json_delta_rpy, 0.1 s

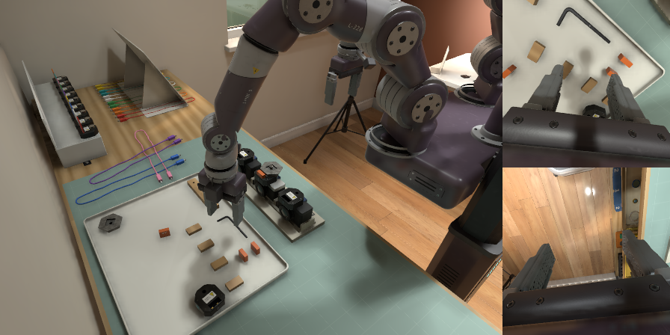R 348 44 220, 0 0 -100, 0 100 0, 94. L 218 550 108, 0 0 -100, -89 -46 1, 61. Base. Camera -246 797 657, 65 -45 -62, -57 -82 0

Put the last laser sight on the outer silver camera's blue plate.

{"left": {"position": {"x": -15.1, "y": 14.4, "z": -3.4}, "rotation": {"roll": -0.3, "pitch": 0.2, "yaw": 9.7}}}
